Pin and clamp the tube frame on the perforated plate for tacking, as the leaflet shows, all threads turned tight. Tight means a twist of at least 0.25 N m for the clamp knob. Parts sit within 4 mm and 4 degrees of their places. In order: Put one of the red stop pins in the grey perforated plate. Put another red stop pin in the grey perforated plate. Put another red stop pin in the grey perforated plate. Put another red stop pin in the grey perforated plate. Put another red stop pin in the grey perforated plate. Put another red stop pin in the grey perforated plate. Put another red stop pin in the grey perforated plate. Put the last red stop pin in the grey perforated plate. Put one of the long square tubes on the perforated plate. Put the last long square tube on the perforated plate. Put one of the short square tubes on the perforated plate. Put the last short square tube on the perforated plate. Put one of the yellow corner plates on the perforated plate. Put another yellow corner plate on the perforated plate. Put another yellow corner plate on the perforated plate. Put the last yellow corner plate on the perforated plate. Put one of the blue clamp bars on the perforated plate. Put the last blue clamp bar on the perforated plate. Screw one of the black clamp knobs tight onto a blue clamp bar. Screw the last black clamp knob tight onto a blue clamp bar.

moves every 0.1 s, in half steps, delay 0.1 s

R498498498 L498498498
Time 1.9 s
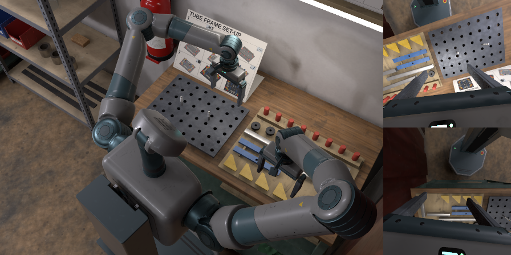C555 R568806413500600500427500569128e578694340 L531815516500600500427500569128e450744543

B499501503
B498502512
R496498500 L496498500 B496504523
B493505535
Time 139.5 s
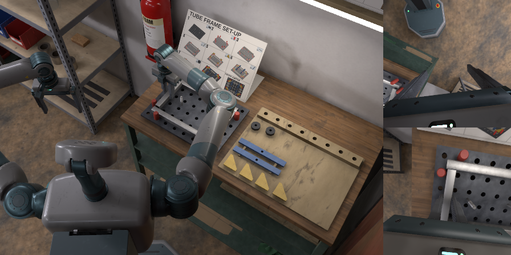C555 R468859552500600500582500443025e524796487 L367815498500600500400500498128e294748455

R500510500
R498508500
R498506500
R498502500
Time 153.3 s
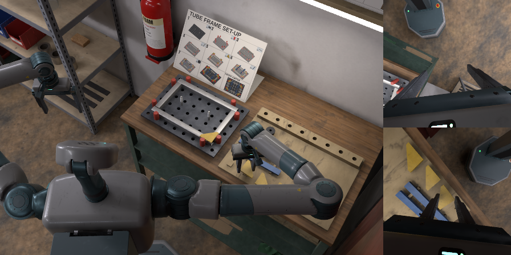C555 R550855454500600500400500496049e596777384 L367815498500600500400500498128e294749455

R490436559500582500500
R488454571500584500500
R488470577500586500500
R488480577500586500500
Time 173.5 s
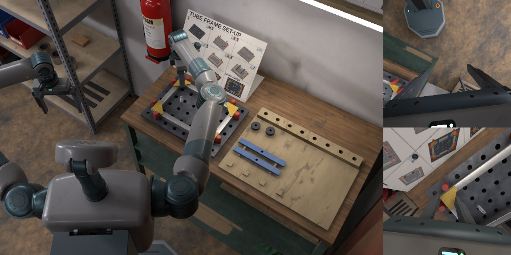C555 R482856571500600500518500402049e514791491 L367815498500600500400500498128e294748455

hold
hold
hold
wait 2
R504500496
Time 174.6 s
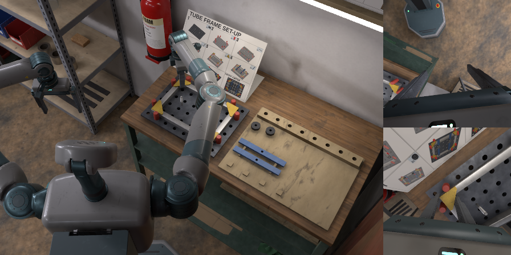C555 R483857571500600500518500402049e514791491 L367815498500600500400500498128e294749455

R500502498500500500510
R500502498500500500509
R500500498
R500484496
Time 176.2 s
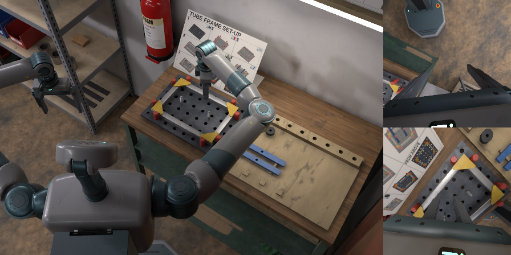C555 R516843536500600502491502400041e565789462 L367815498500600500400500498128e294749455

R618498372496532502500
R618498372496532500500
R618500372498530500500
R616500372498530500500
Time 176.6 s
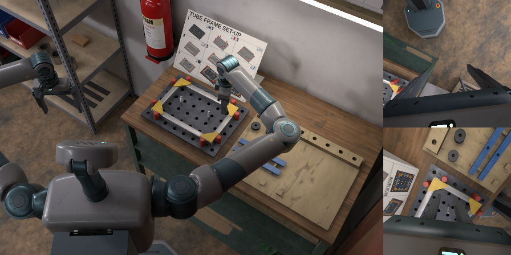C555 R536843515500600501472501404041e582788439 L367815498500600500400500498128e294749455

R616500372498530500500
R616504374498530500500
R614516375498528502500
R600540390498524502500
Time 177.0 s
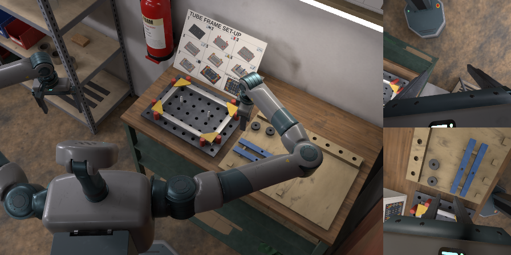C555 R556844493500600501456501410041e593784413 L367815498500600500400500498128e294749455

R582568408498522500500
R555582437498518500500
R530582463500514500500
R512558483500508500500
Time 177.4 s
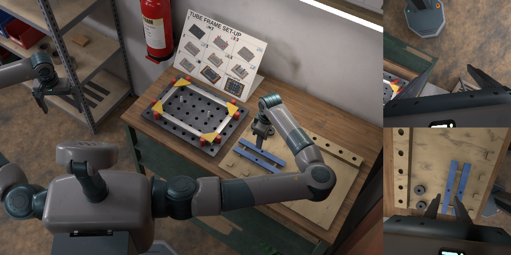C555 R569855479500600500445500416041e595781397 L367815498500600500400500498128e294749455

R503530492
hold
hold
hold
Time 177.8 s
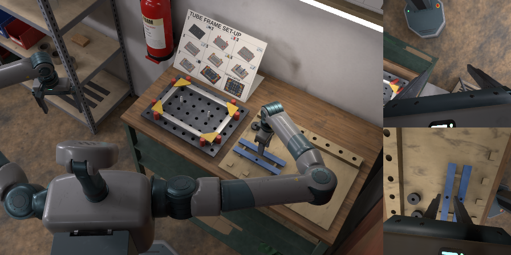C555 R570861478500600500443500418041e595782397 L367815499500600500400500498128e294749455

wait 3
R494496499
hold
R494496501
hold
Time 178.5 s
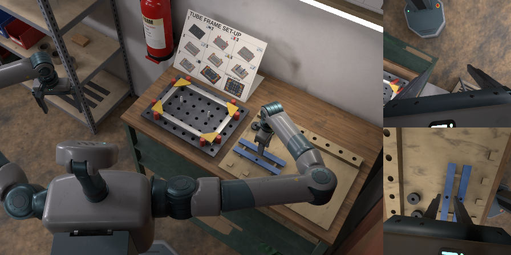C555 R570861478500600500443500418041e595782397 L367815498500600500400500498128e294749455

hold
hold
R498506496
R498514496
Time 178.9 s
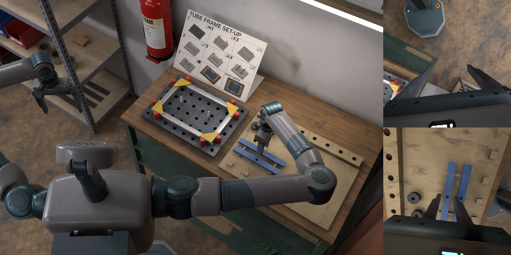C555 R570861478500600500443500418041e595782397 L367815498500600500400500498128e294749455

R498524496
R498528498
R498524498
R498518498
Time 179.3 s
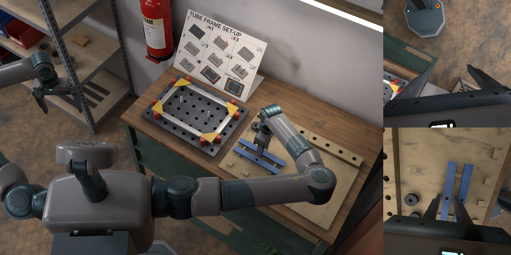C555 R570865478500600500443500418041e595782398 L367815498500600500400500498128e294749455

hold
R498502498500500498460
hold
hold
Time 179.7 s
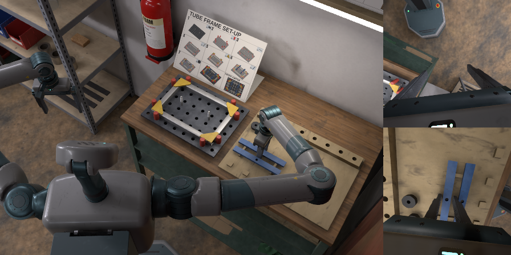C555 R570867478500600500443500418024e595783398 L367815498500600500400500498128e294749455

hold
R498494498
R498482498
R498462500
R494430501502490500500
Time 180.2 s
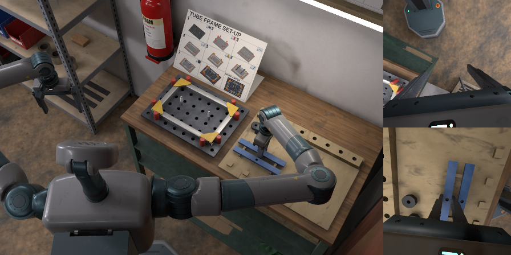C555 R570865478500600500443500418025e595782398 L368815499500600500400500498128e294749455

R487404507502478500500
R468392521500458500500
R446396538500442500500
R419420558498430500500e486516591
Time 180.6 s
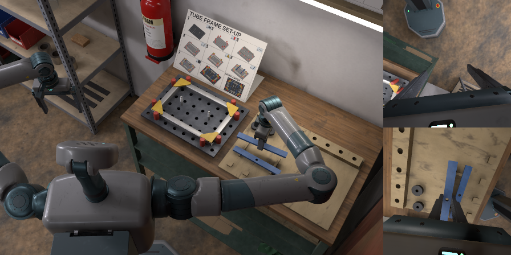C555 R566849481500600500461500408025e595782401 L367815498500600500400500498128e294749455

R404446568500424500500e478516610
R398470574500420500500e471520618
R396484573500420500500e465518619
R398492574500420500500
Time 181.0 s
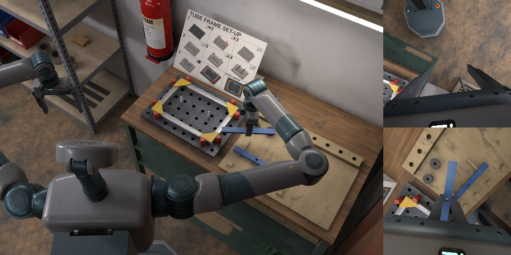C555 R549843493500600500506500400025e591785419 L367815499500600500400500498128e294749455

R396494573502420500500
R393494575502420500500
R393494577502420500500
R391494579502424500500
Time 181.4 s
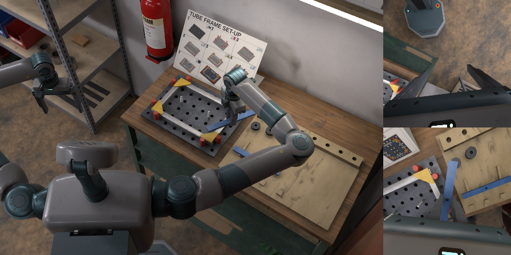C555 R532843506500600500551500414025e582788439 L367815499500600500400500498128e294749455

R393498577500428500500
R409502565500442500500
R428508549502458500500
R459514526502476500500
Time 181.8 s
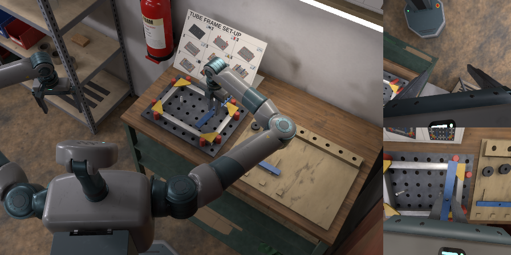C555 R516844518500600499579499438025e571790455 L367815499500600500400500498128e294749455

R481518510
R496514500
hold
R498498498
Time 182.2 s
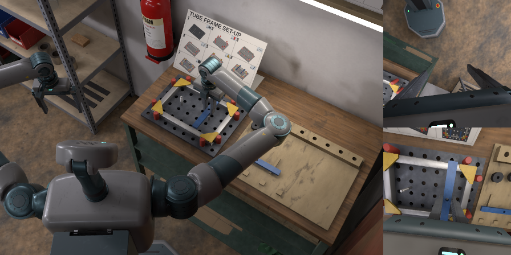C555 R514847520500600500582500442025e569792457 L367815498500600500400500498128e294749455

hold
hold
R498496498500498500500
R498498498
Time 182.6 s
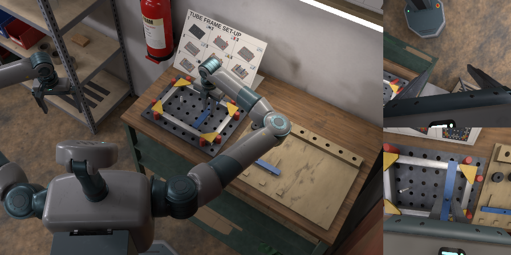C555 R514847520500600500582500443025e569792457 L367815498500600500400500498128e294749455

R500502498
R500506498
R500508498
R498508498
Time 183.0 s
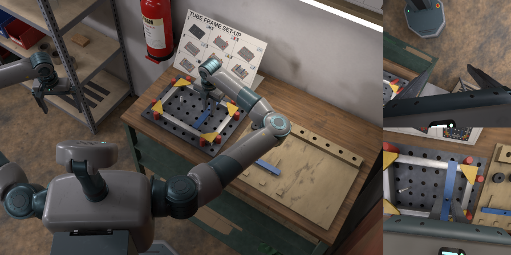C555 R514848520500600500582500443025e569792457 L367815499500600500400500498128e294749455

R498508498
R498510498
R498510498
R498510498
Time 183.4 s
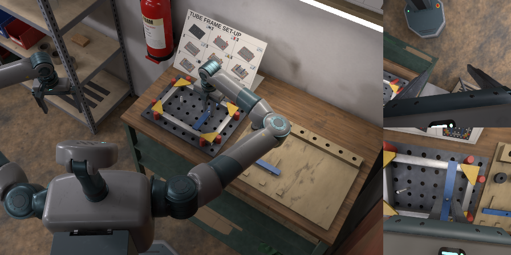C555 R514851520500600500582500443025e569793456 L367815498500600500400500498128e294749455

R498510498
R500510498
R500510498
R500508498
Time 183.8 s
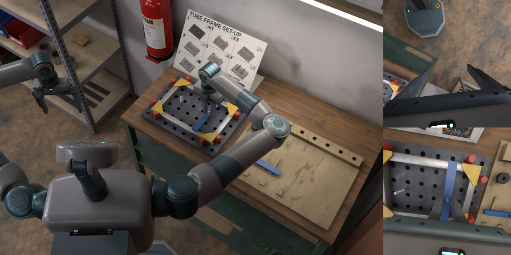C555 R514853520500600500582500443025e569794456 L367815499500600500400500498128e294749455

R498508498
R498508498
R498510496
R498510496
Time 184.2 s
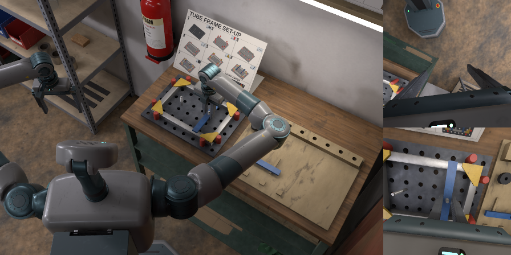C555 R514856520500600500582500443025e569795456 L367815498500600500400500498128e294749455

R498508496
R500504498
hold
hold
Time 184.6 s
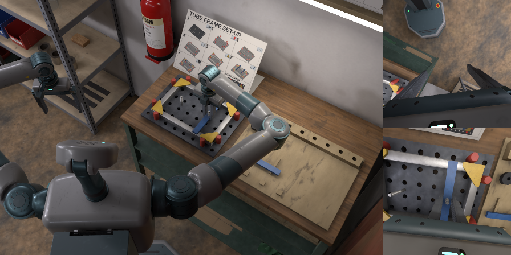C555 R514857520500600500582500443025e569796456 L367815498500600500400500498128e294749455

R498498498500500500511
hold
hold
R500486498
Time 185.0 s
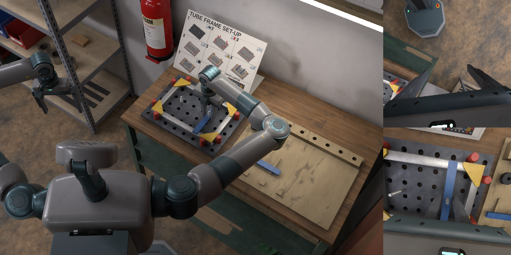C555 R514857520500600500582500443036e569796456 L367815498500600500400500498128e294749455

R500470498
R500446498
R500432496500498500505
R512432483500488500500e509468495
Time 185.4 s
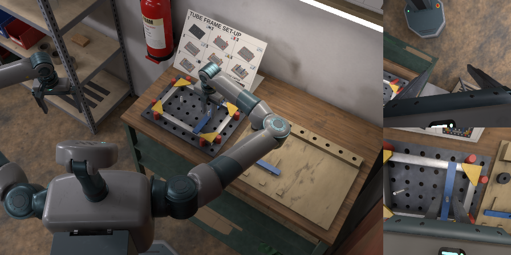C555 R514850520500600500582500443039e569793456 L367815498500600500400500498128e294749455

R528444467500478500500e525468474
R555464439500460500500
R577480418500444500500
R591490401500430500500
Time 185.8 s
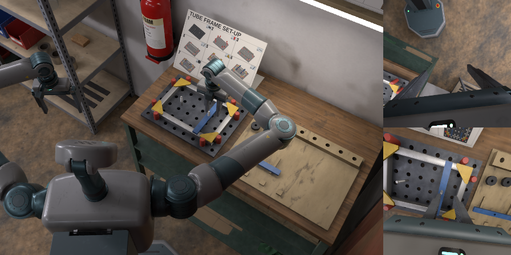C555 R521843512500600500592500461041e576789448 L367815499500600500400500498128e294748455

R596496396500422500500
R594498395498420500500
R591498399498418500500
R591498401498418500500
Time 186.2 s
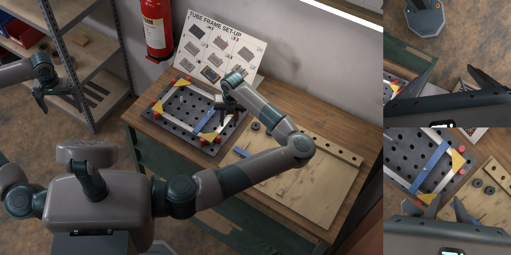C555 R537843495500600501600500506041e588786427 L367815498500600500400500498128e294749455

R591500401498418500500
R591508399498418500500
R591522399500418500500
R582548410500422500500
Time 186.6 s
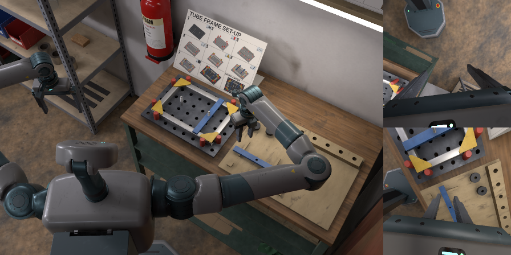C555 R553844478500600500585500552041e594782404 L367815498500600500400500498128e294749455

R568572425500430498500
R543580450498444498500
R523574472498458500500
R507550489500474500500
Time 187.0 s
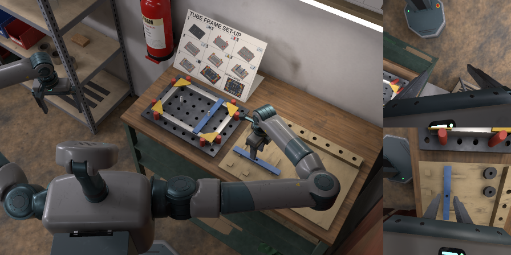C555 R562857468500600500562500579041e596779391 L367815498500600500400500498128e294749455

hold
hold
hold
hold
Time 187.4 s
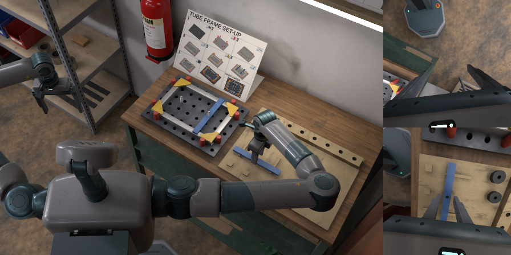C555 R563860468500600500557500582041e596779390 L367815498500600500400500498128e294749455

hold
R500506498
R500516498
R500526498
R498528498
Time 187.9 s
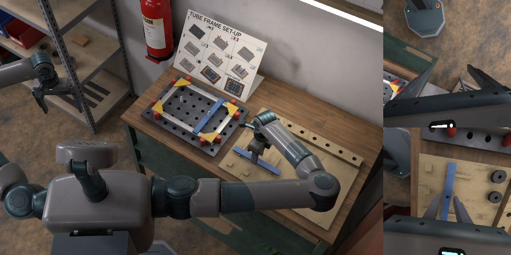C555 R563862468500600500557500582041e596779391 L367815498500600500400500498128e294749455

R498524498
R498516498
R498508498
R498502498500500500460
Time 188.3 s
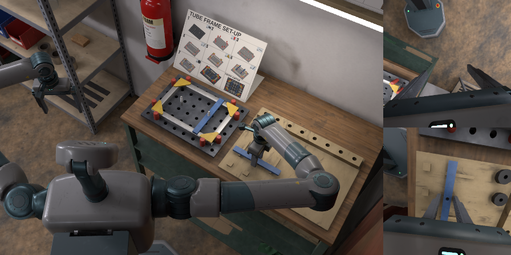C555 R563866468500600500557500582041e596780391 L367815498500600500400500498128e294749455

hold
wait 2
R498496498
R498482498
R498462500
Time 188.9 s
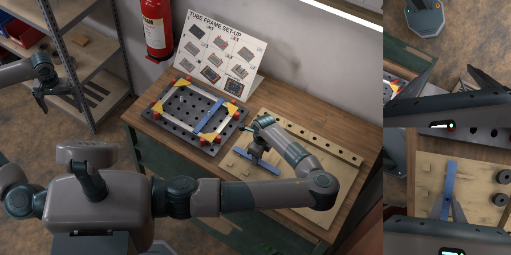C555 R563867468500600500557500582025e596780391 L367815498500600500400500498128e294749455

R494428503500492500500
R487402509500484500500
R467390525500472500500
R445396546500462500500
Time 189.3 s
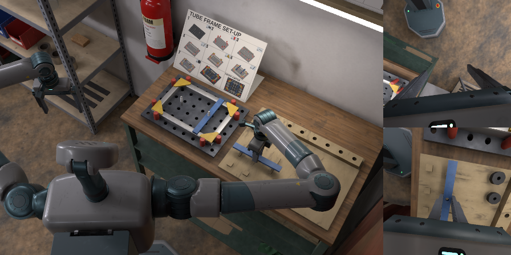C555 R562855469500600500553500585025e596779392 L367815498500600500400500498128e294749455

R418422572500452500500
R400450590500444500500e479532643
R387474603500440500500e465528661
R380486606502436500500e453528662
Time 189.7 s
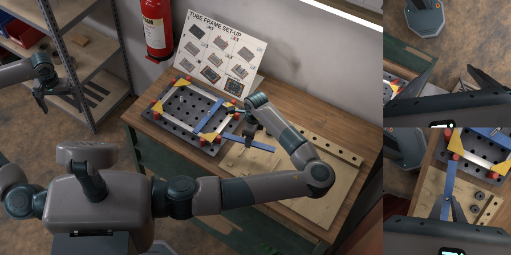C555 R549844481500600499527501596025e592784413 L367815499500600500400500498128e294749455

R380490606502434500500e443524659
R378492604502432500500
R380494604502432500500
R380494604502432500500
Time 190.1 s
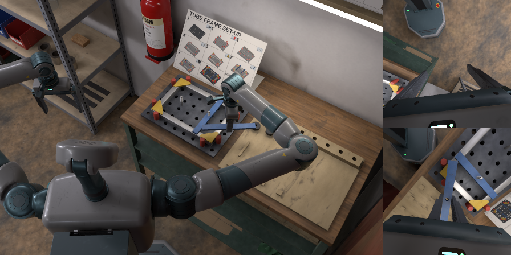C555 R529843499500600499488501599025e582788439 L367815499500600500400500498128e294748455

R380496606502432500500
R378496606502432500500
R380496604502436500500
R382494604502438500500
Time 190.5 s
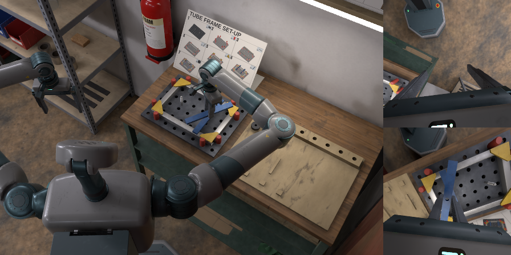C555 R509843518500600499449501586025e565790461 L367815499500600500400500498128e294748455

R385494600502444500500
R391496595502450500500
R411502579504462500500
R433508559504472500500
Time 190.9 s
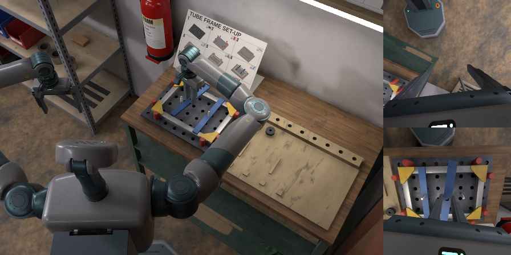C555 R489843535500600499424501565025e546790477 L367815499500600500400500498128e294748455

R462514534502484500500
R484518514502492500500
R498514502
hold
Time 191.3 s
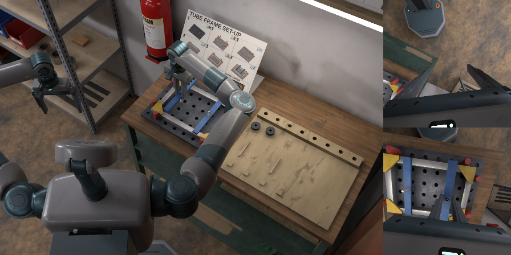C555 R483846541500600500418500557025e541791480 L367815499500600500400500498128e294748455

hold
hold
hold
hold
R502494496
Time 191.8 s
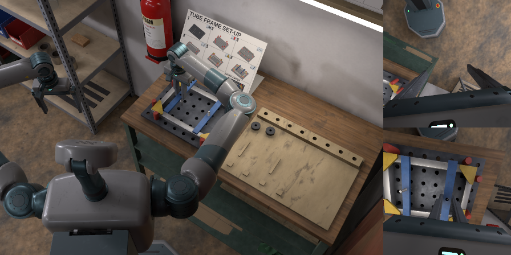C555 R483847541500600500418500557025e541791480 L367815499500600500400500498128e294748455

R504494496
hold
hold
hold
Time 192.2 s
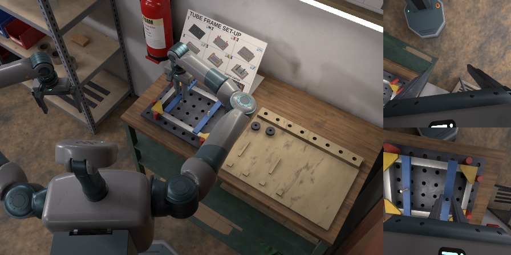C555 R483847541500600500418500557025e541791480 L367815499500600500400500498128e294748455

R500496498
R500498498
R500500500
R500504498
R500508498
R500510498
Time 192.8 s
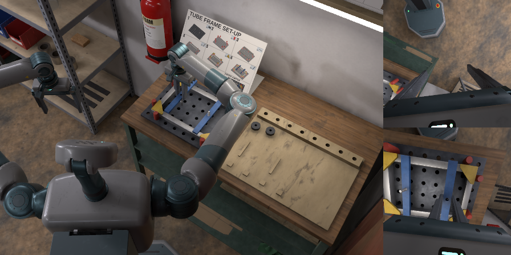C555 R483848542500600500418500557025e541792480 L367815499500600500400500498128e294748455

R500510498
R500510498
R500510496
R500510496
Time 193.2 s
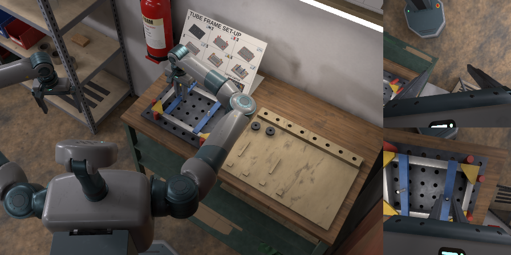C555 R483850542500600500418500557025e541793480 L367815499500600500400500498128e294748455

R500510496
R500510498
R500510498
R500510498
